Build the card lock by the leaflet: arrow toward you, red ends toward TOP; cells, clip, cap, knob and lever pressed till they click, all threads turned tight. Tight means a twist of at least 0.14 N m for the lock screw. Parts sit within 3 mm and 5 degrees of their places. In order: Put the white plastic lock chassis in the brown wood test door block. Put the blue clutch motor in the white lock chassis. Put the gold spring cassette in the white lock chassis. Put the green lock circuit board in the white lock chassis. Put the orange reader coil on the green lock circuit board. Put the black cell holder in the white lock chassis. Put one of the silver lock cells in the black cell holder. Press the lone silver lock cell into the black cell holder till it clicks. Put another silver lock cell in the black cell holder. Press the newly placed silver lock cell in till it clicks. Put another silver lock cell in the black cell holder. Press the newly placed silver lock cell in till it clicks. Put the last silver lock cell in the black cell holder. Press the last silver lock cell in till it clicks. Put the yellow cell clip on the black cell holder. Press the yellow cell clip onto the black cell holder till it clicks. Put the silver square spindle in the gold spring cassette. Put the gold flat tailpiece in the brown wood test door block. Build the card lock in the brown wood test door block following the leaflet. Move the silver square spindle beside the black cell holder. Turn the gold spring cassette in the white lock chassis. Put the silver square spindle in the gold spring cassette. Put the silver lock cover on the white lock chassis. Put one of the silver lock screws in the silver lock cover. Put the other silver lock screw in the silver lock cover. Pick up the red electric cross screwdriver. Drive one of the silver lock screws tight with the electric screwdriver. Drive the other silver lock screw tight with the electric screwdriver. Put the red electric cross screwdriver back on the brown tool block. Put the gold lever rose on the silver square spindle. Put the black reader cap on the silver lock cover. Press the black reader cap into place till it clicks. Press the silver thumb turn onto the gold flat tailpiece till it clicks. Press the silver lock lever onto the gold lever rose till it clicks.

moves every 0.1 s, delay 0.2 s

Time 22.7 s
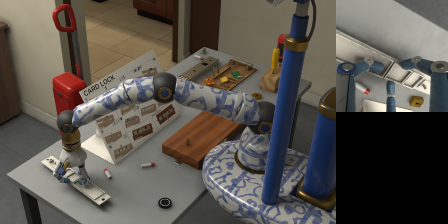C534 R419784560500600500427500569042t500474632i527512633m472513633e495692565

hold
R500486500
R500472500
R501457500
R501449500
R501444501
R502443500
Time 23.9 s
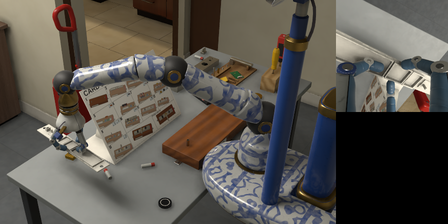C534 R424740559499600500430499572042t500474632i527512633m472513633e506671564

R553482492500511500500e547454501
R558491491500512499500e549459500
R559497491500513499500e548465498
R558500490500514499500
R559500491500514499500
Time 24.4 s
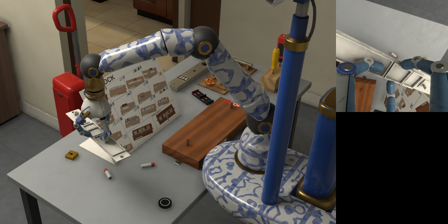C534 R448731555499600501444499583042t500474632i527512633m472513633e530648564

R560500493500515499500
R559501496500516499500
R558501501501516499500
R558500507501516499500
R557500513500517499500
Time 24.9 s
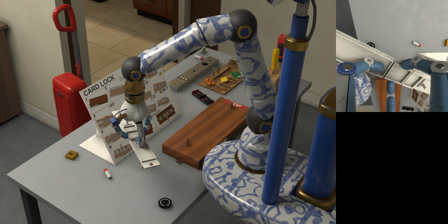C534 R478731551498600501468498595042t500474632i527512633m472513633e557637562

R555500520500517499500
R551501527500517498500
R546501534500517498500
R541500541501517498500
R537500546501517499500
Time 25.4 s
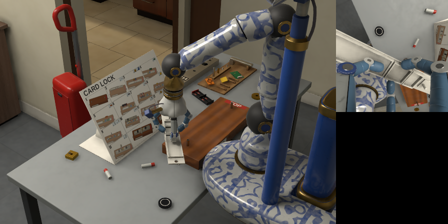C534 R506731561499600502497498600042t500474632i527512633m472512633e584635561

R532500550501517499500
R527500552501516499500
R522500554501515498500
R520500555501515498500
R519500556502514499500
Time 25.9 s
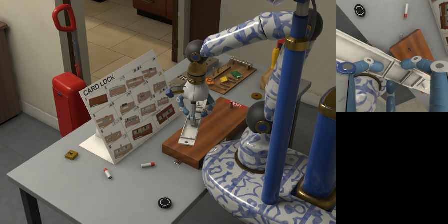C534 R524731588500600501529498596042t500474632i527512633m472512633e594637559

R519501556502513499500
R518503556501513499500
R517508555501512499500
R516519552502511499500
R514530546502509499500
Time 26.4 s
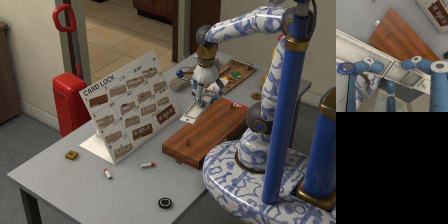C534 R533732613501600501549498587042t500474632i527512633m473512633e584636562

R510542534502507499500
R507550524502505500500
R504554513501503500500
R502552505
R500543502
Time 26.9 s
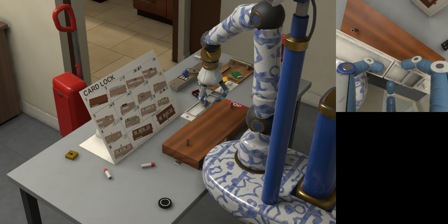C534 R539752631503600502560497580042t500474632i527512633m473512633e563637576

R501531500
R501517500
hold
hold
hold
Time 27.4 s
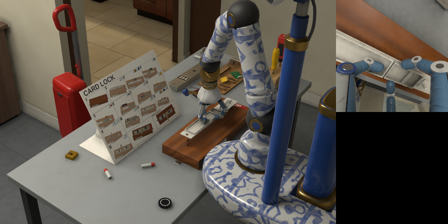C534 R539768632503600502560497580042t500474632i527512633m473512633e554641584

hold
hold
R499499500
hold
hold
hold
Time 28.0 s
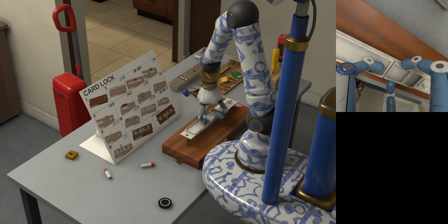C534 R539768632503600502560496580042t500474632i527512633m473512633e554640584

hold
R502502498502500499500
R503504497503500498500
R502503498
hold
hold
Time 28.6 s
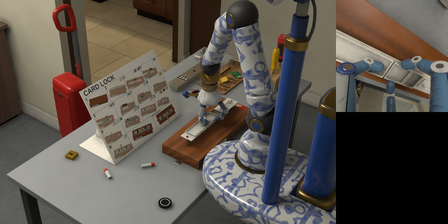C534 R540769631505600505560493580042t500474632i527512633m473512633e553641583

hold
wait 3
R500501500
R500502500
R501502500
R501502500
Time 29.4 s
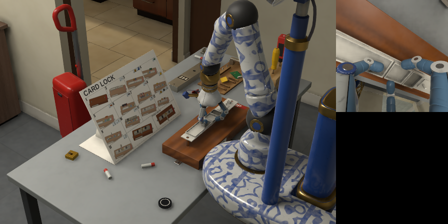C534 R540770631505600505560493580042t500474632i527512633m473512633e553641584

hold
hold
hold
hold
R500501500501500500500
hold
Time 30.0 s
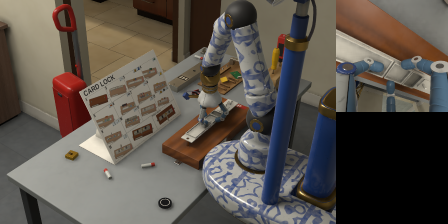C534 R540771631505600505560493580042t500474632i527512633m473512633e552641584

R500501499
R500501500
R500501500500499500500
hold
hold
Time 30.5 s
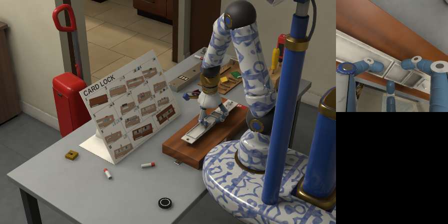C534 R540772631505600506560493580042t500474632i527512633m473512633e552641584

R500500500500501500500
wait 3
R500500500
R500501500
hold
hold
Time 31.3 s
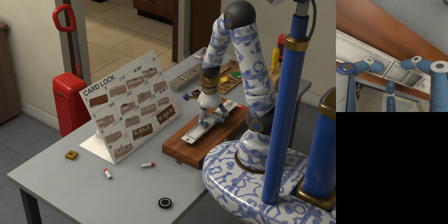C534 R540772631505600506560493580042t500474632i527512633m473512633e551641585

hold
R500504500
R500509500
R500512500
R500511500
R500506500t500498502i495500499m506500499
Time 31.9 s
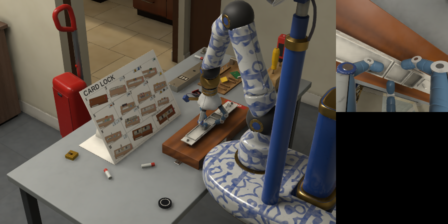C534 R540775631505600505560493580042t500474632i527512633m473512633e549643587

R500502500t500494505i500503503m500503503
Rt500491505i504506505m496506505
Rt500492504i505506505m495506504
Rt500491503i505505503m495505503
Rt500491503i502502501m498502501
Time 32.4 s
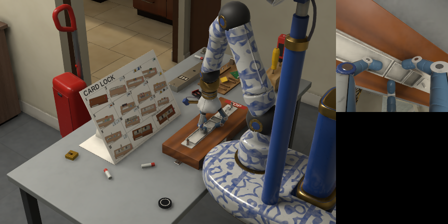C534 R540777631505600506560493580049t500469635i529516637m471516637e548643588

Rt500491502
Rt500494501m500499500
Rt500495500
Rt500497500
Rt500497500
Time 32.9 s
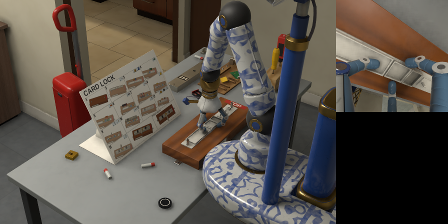C534 R540777631504600505560493580058t500465635i532519638m468519639e548643588

hold
R500499500
R500491500t500498502
R500481500t500500503
R501475500t500501503
R501473500
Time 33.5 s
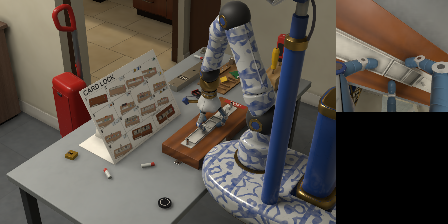C534 R540774631505600506560493580059t500462635i532519638m468518639e551642586

R500475500
R500479500
R500488500
hold
hold
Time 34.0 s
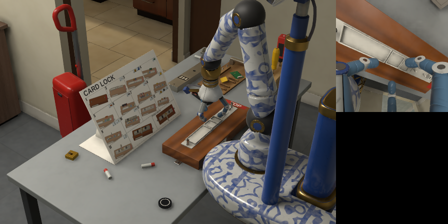C534 R540762631504600506560493580059t500463638i532519638m468518639e559638578

hold
hold
B501496500
B501488500
B502478500
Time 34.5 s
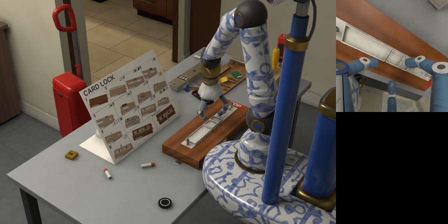C534 R540762631505600506560493580059t500463638i532519638m468518639e559638579

B502470499
R501500501 B503462499
B504455499
B504450499
B504445499
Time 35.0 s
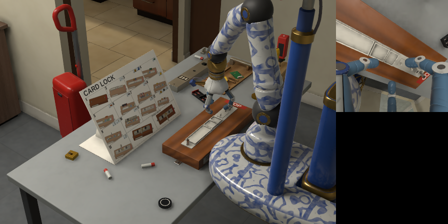C534 R549762646505600506560493579059t500463638i532519638m468518639e568638593

B505441499
B506439499
B505439498
B504441498
B504443499
